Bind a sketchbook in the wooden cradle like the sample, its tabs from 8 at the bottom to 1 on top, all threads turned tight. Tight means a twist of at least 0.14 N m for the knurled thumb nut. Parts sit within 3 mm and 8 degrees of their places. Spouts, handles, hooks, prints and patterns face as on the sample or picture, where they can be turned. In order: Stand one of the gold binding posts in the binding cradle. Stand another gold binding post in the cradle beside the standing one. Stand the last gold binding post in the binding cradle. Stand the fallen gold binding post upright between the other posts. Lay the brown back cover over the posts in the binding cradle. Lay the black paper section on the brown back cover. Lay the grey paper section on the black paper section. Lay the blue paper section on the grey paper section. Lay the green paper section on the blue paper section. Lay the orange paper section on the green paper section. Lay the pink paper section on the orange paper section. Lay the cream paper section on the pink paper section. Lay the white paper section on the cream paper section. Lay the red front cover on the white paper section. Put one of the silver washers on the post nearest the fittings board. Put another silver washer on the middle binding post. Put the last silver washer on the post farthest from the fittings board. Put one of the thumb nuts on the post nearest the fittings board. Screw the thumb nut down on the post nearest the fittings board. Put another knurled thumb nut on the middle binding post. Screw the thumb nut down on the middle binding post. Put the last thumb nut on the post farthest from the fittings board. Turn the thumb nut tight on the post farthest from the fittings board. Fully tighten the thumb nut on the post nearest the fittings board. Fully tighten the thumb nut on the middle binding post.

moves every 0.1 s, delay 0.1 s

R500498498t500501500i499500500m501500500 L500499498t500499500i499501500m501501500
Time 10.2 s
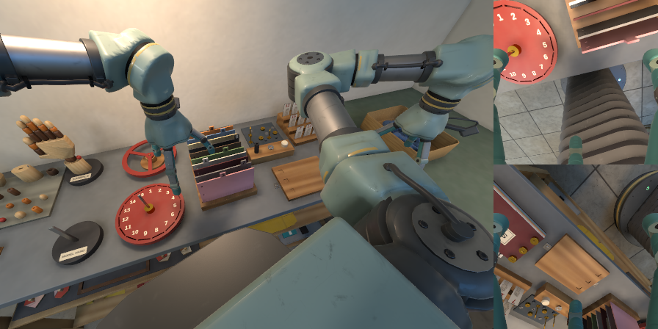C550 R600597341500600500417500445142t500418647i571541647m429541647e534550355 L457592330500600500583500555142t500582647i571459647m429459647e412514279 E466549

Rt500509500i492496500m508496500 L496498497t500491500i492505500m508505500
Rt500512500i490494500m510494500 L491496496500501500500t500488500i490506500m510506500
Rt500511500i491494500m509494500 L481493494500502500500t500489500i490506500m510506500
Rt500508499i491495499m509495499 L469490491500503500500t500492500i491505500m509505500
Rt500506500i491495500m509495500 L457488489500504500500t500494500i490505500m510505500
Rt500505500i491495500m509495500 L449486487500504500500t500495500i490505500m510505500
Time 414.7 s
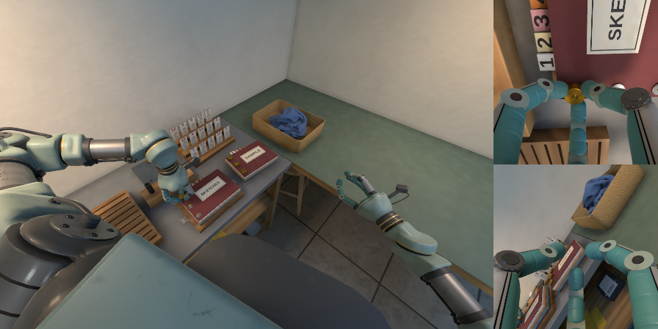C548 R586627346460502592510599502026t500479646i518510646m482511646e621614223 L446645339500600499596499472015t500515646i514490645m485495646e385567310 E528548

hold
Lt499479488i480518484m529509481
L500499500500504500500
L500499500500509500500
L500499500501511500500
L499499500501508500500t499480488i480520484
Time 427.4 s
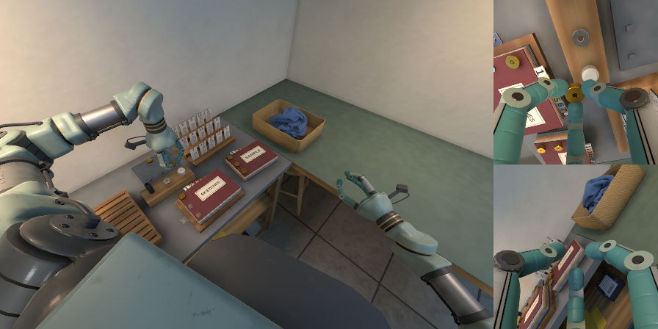C548 R586626346460502592510599502026t500479646i518510646m482511646e621614223 L437625361500600500413500549018t500516647i515491646m485491647e387568312 E528548

L515502472500478500500
L515503472500479500500
L515505472500479500500
L515505472500479500500
L515505472500478500500
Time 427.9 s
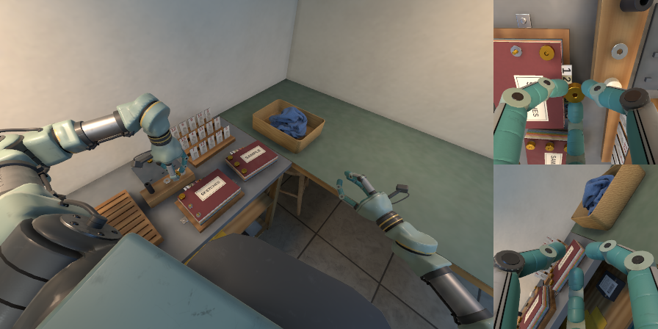C548 R582624348461502592510599502026t500479646i518510646m482511646e616612225 L440625352499600500402499517018t500516647i515491646m485491647e381568313 E528548

L515505472500478499500
L516505471499478499500
L515505472499479500500i497502499m506504497
L515505472500479500500
L514507474500480500500
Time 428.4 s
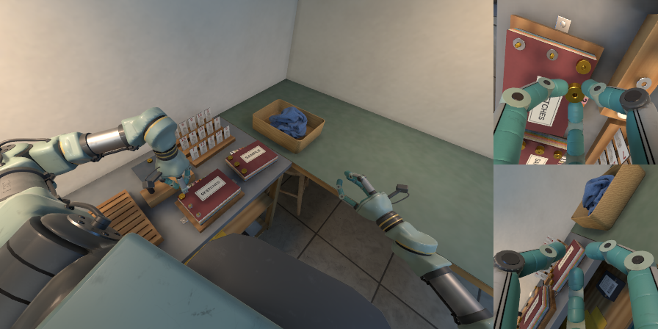C548 R582624348461502592510599502026t500479646i518510646m482511646e616612225 L446628341500600500401500486018t500516647i515491647m485491647e382573313 E528548

L513511477500482500500
L509513482500487500500
L505514488500492500500
L502510494
L501505497
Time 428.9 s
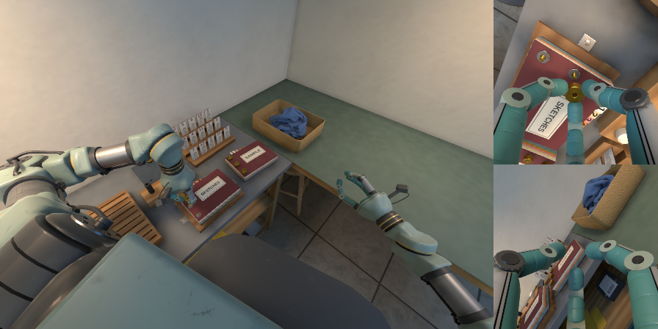C548 R582624348461502592510599502026t500479646i518510646m482511646e616612225 L450633334500600500405500468018t500516647i515491647m485491647e384579312 E528548

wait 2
L500499499
hold
L500500499
L500504499e502508498
L499509498
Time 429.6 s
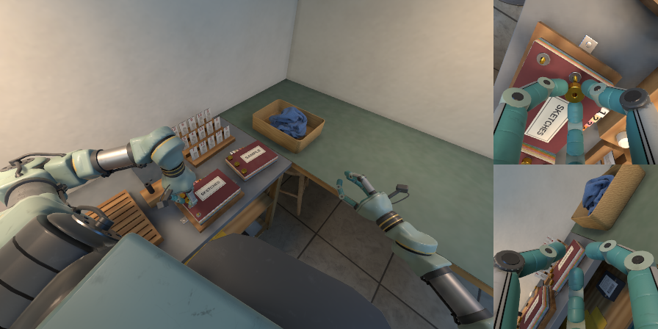C548 R582624348461502592510599502026t500479646i518510646m482511646e616612225 L450634334500600500405500468018t500516647i515491647m485491647e384580311 E528548

L499511498
L499511498
L500509499
L500508499
L500507499
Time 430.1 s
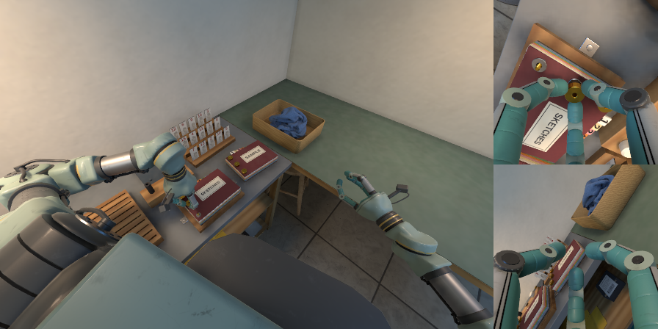C548 R582624348461502592510599502026t500479646i518510646m482511646e616612225 L450639334500600500405500468018t500516647i515491647m485491647e384584309 E528548

L500506499
hold
L500501499
hold
hold
L500500499500509500500t500492497i492504497m508507496
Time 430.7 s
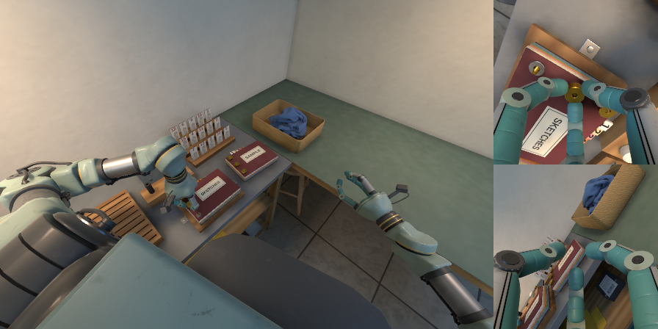C548 R582624348461502592510599502026t500479646i518510646m482511646e616612225 L450641334500600500405500468018t500516647i515491647m485491647e384585309 E528548

L500500499500521500500t500490495i489506494m511509494
L500500499500539500500i489506495
L500500499500553500500m512508494
L500500499500562500500i491507495m512507494
L500500499500566500500
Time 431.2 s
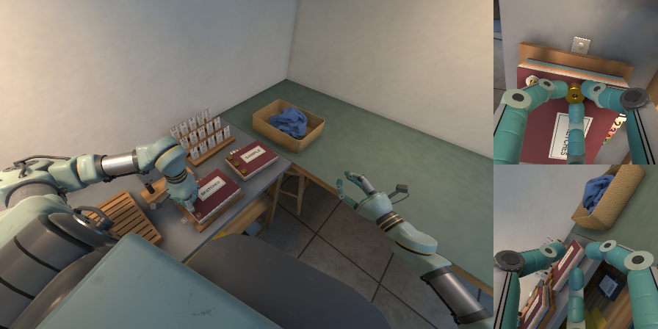C548 R582624348461502592510599502026t500479646i518510646m482511646e616612225 L450641334499600500402499522017t500515646i514490646m485492646e384580311 E528548

L500500499500567500500
L500500499500567500500i492508495m513506494
L499500499500567500500
L500499498500567500500
L499499498500568500500
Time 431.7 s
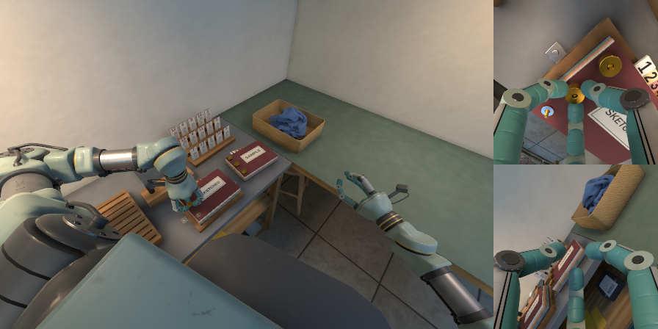C548 R582624348461502592510599502026t500479646i518510646m482511646e616612225 L450641334500600500463499593017t500515646i514491646m485491646e383574314 E528548

L499500498500568500500
L499500499500567500500
L500500499500566500500
L499499499500566500500
L499499499500567500500
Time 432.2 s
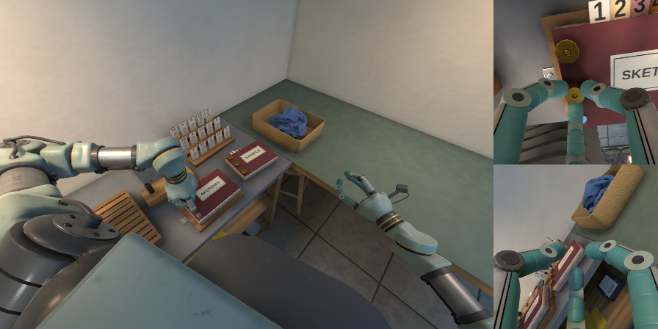C548 R582624348461502592510599502026t500479646i518510646m482511646e616612225 L450641334500600501556499583017t500515646i514491646m485491646e383570315 E528548

L499500499500567500500
L499500499500567500500
L499499499500566500500t499490496i492508496
L499499499500566500500
L499499499500566500500
